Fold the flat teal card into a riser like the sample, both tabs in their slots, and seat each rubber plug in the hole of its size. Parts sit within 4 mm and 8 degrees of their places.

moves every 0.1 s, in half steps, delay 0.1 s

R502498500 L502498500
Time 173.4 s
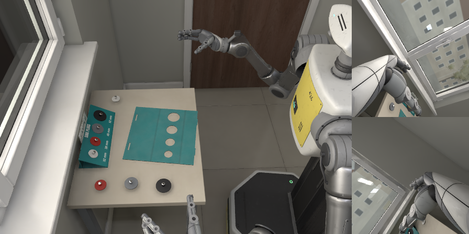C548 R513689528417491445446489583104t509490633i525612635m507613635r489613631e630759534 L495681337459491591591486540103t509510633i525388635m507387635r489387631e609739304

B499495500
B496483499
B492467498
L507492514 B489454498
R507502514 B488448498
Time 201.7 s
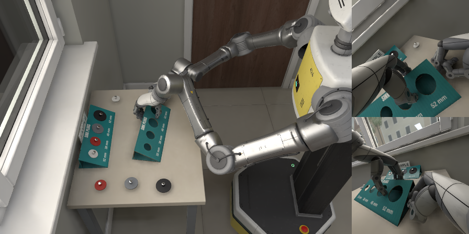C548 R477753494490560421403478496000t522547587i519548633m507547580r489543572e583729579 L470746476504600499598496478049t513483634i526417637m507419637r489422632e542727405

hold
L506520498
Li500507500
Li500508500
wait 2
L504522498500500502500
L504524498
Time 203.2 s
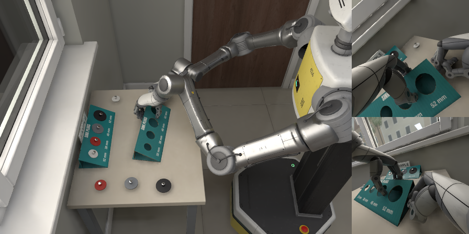C548 R477753494490560421403478496000t522547587i519547633m507547580r489543572e583728579 L470746476503600499598497478047t513483634i526418638m507420637r489422632e542728405

L510526495502498506500
L510526495502498506500
L510526497500500508500
hold
hold
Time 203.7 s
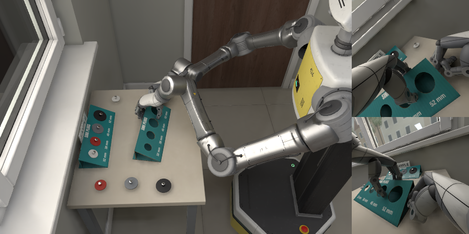C548 R477753494490560421403478496000t522547587i520546632m507547580r489543572e583729579 L471746476500600499598500478047t513483634i527418638m507420637r489422633e543729404

hold
R506520500 L504518496t501497500i500504500m500503499r500504499
R506512500502500498500i501493496 L502512498t500499500i500500501m500501500r500500501
R504502502 L500500498502500502500t500501500i500499500m500499500r500499500
R504490508500500500500 L496486498500500502500t500501500
R507478518 L496466498t500502500i500499499m500499500r500499499
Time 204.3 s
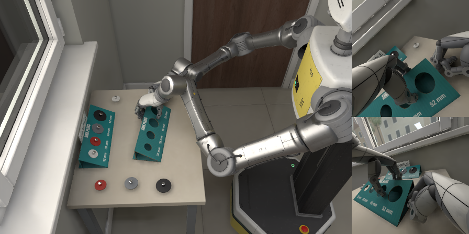C548 R477754495490561421402479496000t522547587i521541630m507547580r489543572e584729580 L471746476501600499598499478049t513484634i527417638m507419637r489421633e543729404

R507466526i499506504e500462530 L500448496m500498500r500498500
R510450534i498510505e498450538 L505442486t499505500i499497498m500494498r500493499
R508438536i498509504 L508444472500500500500t499507500i498493498m500493498r500490499
R506438532i500502501 L513450447t498510500i499491498m500491498r500489499
R505448524i500502501 L518456429t498510500i499490499m500491499r500490500
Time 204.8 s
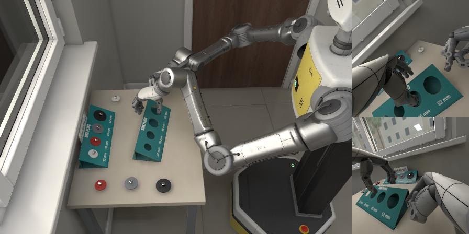C548 R478742503490560421403478496000t522547587i519550634m507547580r489543572e585721587 L471734473500600499598500478062t512490634i525412636m507412636r489412632e540725403

R505470512i500502501 L518468433t498511500i500491500m500490500r500490500
R502488502 L513478449t499507500e500496464
R502498498 L509490474t500502500i500497500
hold
L502500498t500498500
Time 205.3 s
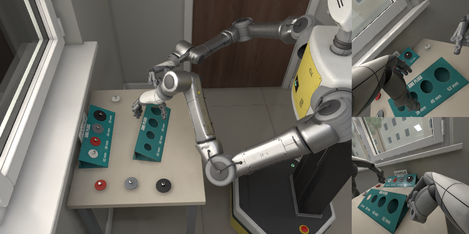C548 R478737506490560421402478496000t522547587i519552635m507547580r489543572e585715591 L475727461500600499598500478084t510502634i525401635m507401635r489401632e540725394

Lt500497500
hold
Lt500497500
R502500496
L504498496
R502500496
hold
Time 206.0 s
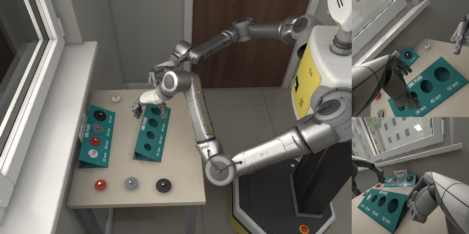C548 R478737505490560421402478496000t522547587i519552635m507547580r489543572e585715591 L475727461500600499598500478080t511497634i525401635m507401635r489400632e540725394

L502500498
hold
Li500499500m500501500
Lt500503501i498496501m499515497r500508499
Lt499508500i495491500m498538481r499528491
Lt498511499i493490499m499544460r499549468
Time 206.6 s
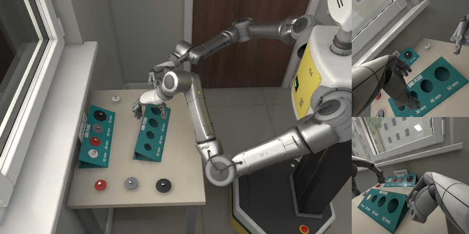C548 R478737505490560421402478496000t522547587i519552635m507547580r489543572e585715591 L475728460500600499598500478078t510499634i524397636m506412633r488407631e541725394

Lt499509499i494492499m501532452r500544447
Lr500523454
Lr501505476
Lm500501496r501500492
Lr501500497
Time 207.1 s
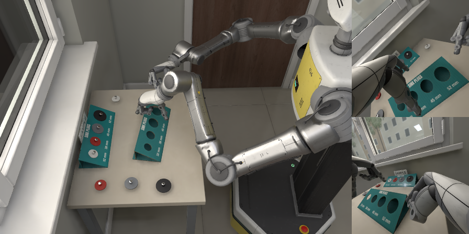C548 R478737505490560421402478496000t522547587i519552635m507547580r489543572e585715591 L475728460500600499598500478073t509510633i517389635m506453581r489457573e541725394

R504496498500502500500 L504500492502498502500t501495501i500504501m500500499
R506494500500508500500 L507502482506492502500t501491501i499507501
R508490504500518498500 L514504465510484503500t502489500i500509500
R508488508500530496500 L521508447514476507500t502490500i500506499
R509484512500538494500 L527512434517470509500t502491500i500504498
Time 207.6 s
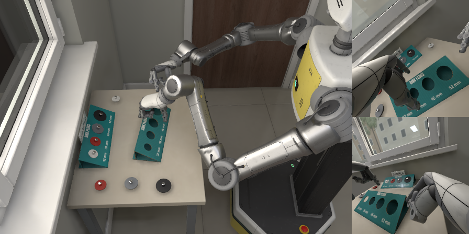C548 R479736506484560422402479504000t522547587i519552635m507547580r489543572e588720589 L476728456498600504599503486056t510499634i516400637m506453580r489457571e543728391

R509484512500540494500 L526514431519468509500t502491500i500505499
R507482512500540494500 L526514431519466509500t502490500i500507500
R507484512500540494500 L526516431518466507500t502490500i500509500
R507482512500540496500 L526516432518468507500t502490500i500510500
R509484512500540496500 L526514432519468509500t502491500i500511500e556540469
